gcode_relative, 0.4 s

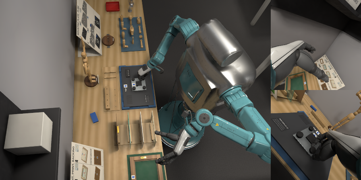R 289 -291 54, -2 0 -100, 100 -9 -2, 9, tips 1 29 124, 28 63 125, 7 44 70. L 510 309 609, 79 -37 -49, -37 -92 11, 96, tips 15 12 123, 21 -106 124, 4 -106 125. Base. Camera 705 472 1591, -19 -40 -90, -92 38 3

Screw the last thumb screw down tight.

T1 G91 G1 X0.0 Y0.0 Z0.0 A0.0 B0.0 C0.0 S0.0
T1 M100 (thumb) 15.3 10.0 -1.0
T1 M100 (index) -8.5 -12.7 -3.9
